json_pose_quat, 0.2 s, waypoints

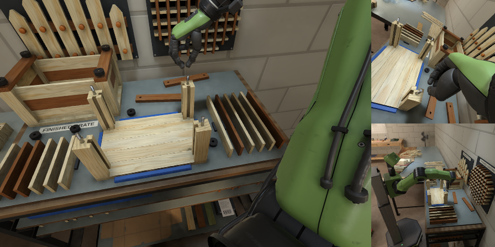R 514 -326 1071, -3 3 -100, 57 82 1, 2, tips 16 40 122, 23 57 124, 6 57 124, -10 41 63. Base. Head -35 47. Camera 115 -46 1332, 56 -39 -73, -58 -82 0
{"arm": {"position": [0.514, -0.326, 1.071], "rotation": [0.017, -0.298, -0.954, -0.013], "gripper": 0.002, "thumb": [0.016, 0.040, 0.122], "index": [0.023, 0.057, 0.124], "middle": [0.006, 0.057, 0.124], "ring": [-0.010, 0.041, 0.063]}, "base": [0.000, 0.000, 0.000], "head": [-0.614, 0.819]}

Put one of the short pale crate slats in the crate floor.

{"arm": {"position": [0.514, -0.327, 1.072], "gripper": 0.014, "thumb": [0.015, 0.032, 0.125], "index": [0.023, 0.061, 0.126], "middle": [0.006, 0.062, 0.125], "ring": [-0.010, 0.041, 0.067]}}
